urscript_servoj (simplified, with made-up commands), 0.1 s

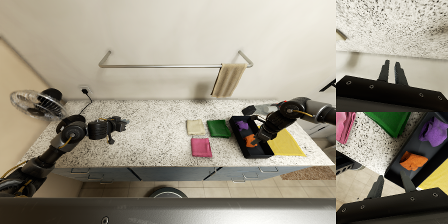R joints 82 67 -108 92 -65 -3 -113, 434 -525 411, -1 1 -100, 73 -68 -2, 46. L joints 17 44 -26 120 -48 -49 79, 534 266 462, 70 -24 -68, 33 95 0, 16. Torso joints 936. Base. Head 0 50. Camera 127 0 1040, 64 0 -77, 0 -100 0
right: servoj([1.4272, 1.1735, -1.8913, 1.6090, -1.1287, -0.0551, -1.9655])
right: rq_move(149)
left: servoj([0.2977, 0.7766, -0.4577, 2.0925, -0.8306, -0.8589, 1.3717])
left: rq_move(219)
set_torso([0.936])
set_base([0.000, 0.000, 0.0000])
set_head([0.0009, 0.8727])

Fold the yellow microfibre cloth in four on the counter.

right: servoj([1.4135, 1.1808, -1.9232, 1.5148, -1.1026, -0.0621, -2.1951])
left: servoj([0.2986, 0.7760, -0.4581, 2.0920, -0.8315, -0.8595, 1.3722])
set_head([0.0026, 0.8727])
